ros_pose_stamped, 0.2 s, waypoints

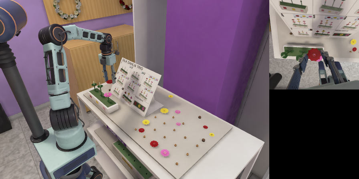R 442 244 225, 0 -1 -100, 26 -96 1, 54. Base. Camera -136 -698 819, 55 65 -53, 75 -66 -4
pose: {position: {x: 0.4422, y: 0.2438, z: 0.2246}, orientation: {x: 0.991, y: 0.133, z: -0.001, w: 0.003}}
gripper: {position: 0.0540}
base: {forward: 0.0000, left: 0.0000, turn_left: 0.000}

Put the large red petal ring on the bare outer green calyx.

pose: {position: {x: 0.4316, y: 0.2969, z: 0.2281}, orientation: {x: 0.990, y: 0.138, z: 0.002, w: -0.001}}
gripper: {position: 0.0493}
base: {forward: -0.0005, left: 0.0008, turn_left: 0.000}
